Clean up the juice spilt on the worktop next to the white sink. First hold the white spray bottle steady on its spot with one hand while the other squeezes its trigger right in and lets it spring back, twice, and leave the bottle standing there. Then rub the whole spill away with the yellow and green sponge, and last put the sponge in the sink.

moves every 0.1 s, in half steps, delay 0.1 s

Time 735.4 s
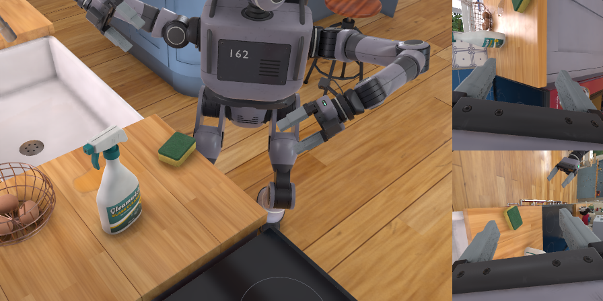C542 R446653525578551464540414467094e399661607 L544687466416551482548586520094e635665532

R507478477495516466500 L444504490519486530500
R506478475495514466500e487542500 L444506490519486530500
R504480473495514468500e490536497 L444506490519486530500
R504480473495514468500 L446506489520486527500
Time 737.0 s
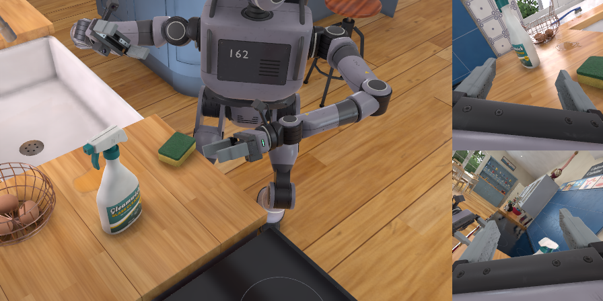C542 R448643497565470430436428473094e394693597 L499692455411502455463554576094e610689517

R497508453512508466500 L454508490527484518500
R496512451514508468500 L454512488529486518500e452518495
R495514447514508468500 L454512488529486518500e446522497
R495522441517506469500 L456510489529484516500e449510498
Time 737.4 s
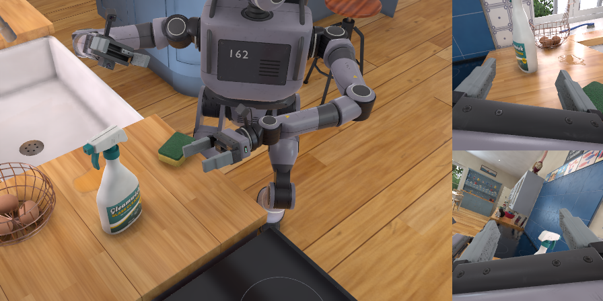C542 R448645486552462423419449471094e395697590 L488694452416501446448530580094e599692515

R495526436521506470500 L456510489528484514500e448506501
R492530433525506473500 L463508489525486513500e450506502
R493534429528506476500 L468508492522488509500e457504504
R493542424531506479500 L475508494519490506500e465498503
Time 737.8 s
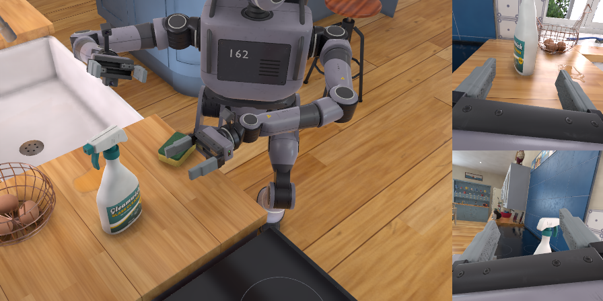C542 R447650472540465415409473468094e396694582 L480696450422504437437508578094e588694515

R493544422532506483500 L482506496513492506500e473498503
R493546422533506487500 L491502499506496504500e488502502
R495548422535508490500
R496544432530508494500 L500500500
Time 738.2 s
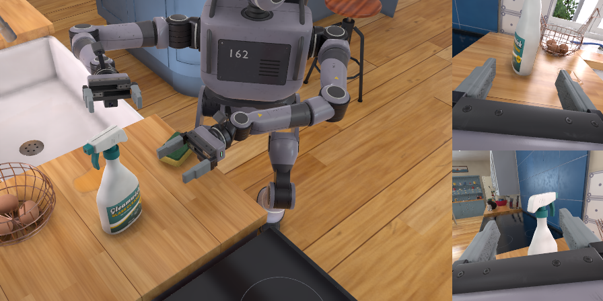C542 R446659455533482407406492468094e399684573 L476697449425507434434500575094e582695516

R493538443527506497500
R493532454523506499500
R495520468515506499500
R499514484508502499500
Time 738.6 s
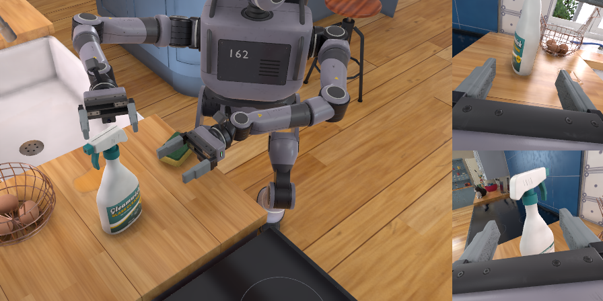C542 R444666444528497404404499472094e404672565 L476697449425507434434500575094e582695516

R500506494
hold
hold
R504496475501500502480
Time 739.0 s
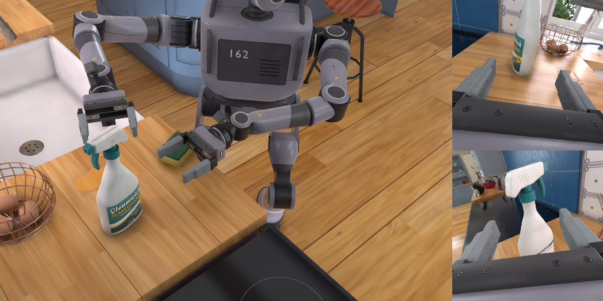C542 R444667442528500404404500472094e406670564 L476697449425507434434500575094e582695516

R509490451501500502472
R514490442
R514496447
R512500449
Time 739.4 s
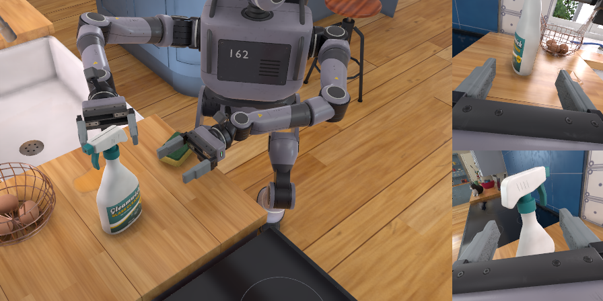C542 R446665432528500404404499472082e411667557 L476697449425507434434500575094e582695516

R512500454500500500500
R511500463
R506500475
R504500486500500500500
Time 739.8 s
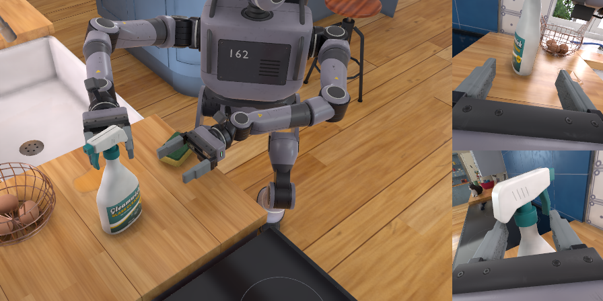C542 R449665423528500404404500472066e419667548 L476697449425507434434500575094e582695516

hold
hold
R498500501500500500460
R500500500500500500460
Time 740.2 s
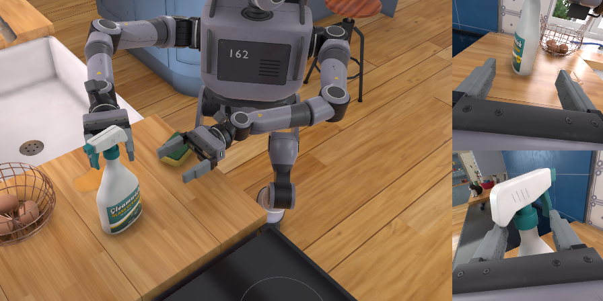C542 R449665422528500404404500472066e421667546 L476697449425507434434500575094e582695516

R500500500500500500460
R500500500500500500460
R500500500500500500468
hold
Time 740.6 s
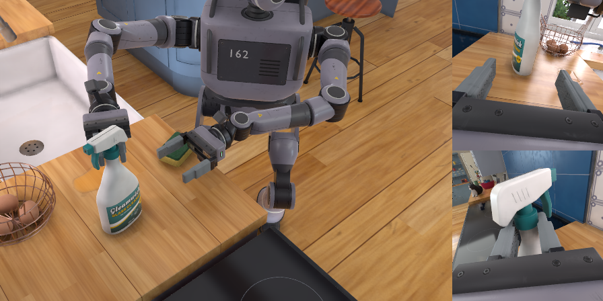C542 R449665422528500404404499472032e421667546 L476697449425507434434500575094e582695516

hold
hold
R506496504500506500500
R513494513500512500500
